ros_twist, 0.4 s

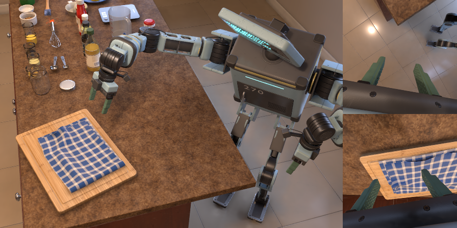R 613 -546 138, 32 -18 -93, 41 91 -4, 86. L 539 232 141, 0 -20 -98, -100 1 -1, 60. Camera 1617 272 1273, -66 -32 -68, -47 88 3

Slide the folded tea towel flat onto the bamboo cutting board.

right_twist: {linear: {x: 0.005, y: -0.055, z: -0.041}, angular: {x: -0.44, y: 0.48, z: 1.46}}
right_gripper: {position: 0.069}
left_twist: {linear: {x: 0.000, y: 0.000, z: 0.000}, angular: {x: 0.00, y: 0.00, z: 0.00}}
left_gripper: {position: 0.059}
